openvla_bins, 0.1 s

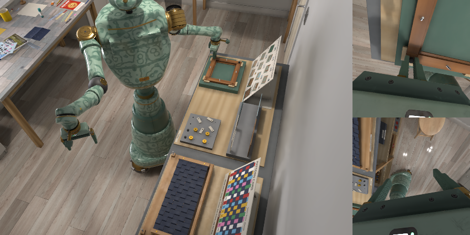R -428 121 1346, 6 61 79, -96 25 -11, 110. L 280 -446 2147, 6 62 78, -32 75 -57, 12. Base. Camera 1510, -6 -62 -79

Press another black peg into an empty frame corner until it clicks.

128 128 128 128 128 128 255 128 129 129 128 128 128 17 128 128 128
